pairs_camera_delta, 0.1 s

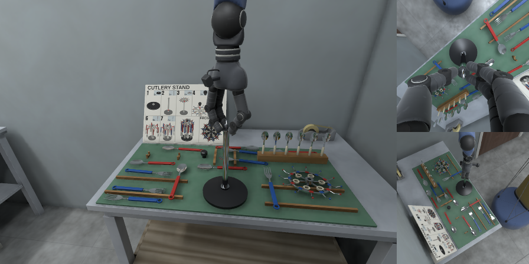R 80 -17 578, 5 89 44, -64 -31 70, 16, tips 0 -22 176, 15 16 178, -15 18 178. Base. Camera 504, -5 -89 -44

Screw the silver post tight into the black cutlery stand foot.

position x=-1 y=+0 z=+0 rotation rx=+1.0 ry=+21.4 rz=+10.7 grip=-14 thumb thumb_x=+0 thumb_y=+10 thumb_z=-4 index index_x=+0 index_y=-9 index_z=-3 middle middle_x=+0 middle_y=-9 middle_z=-3 | base forward=+0 left=+0 turn_left=+0.0
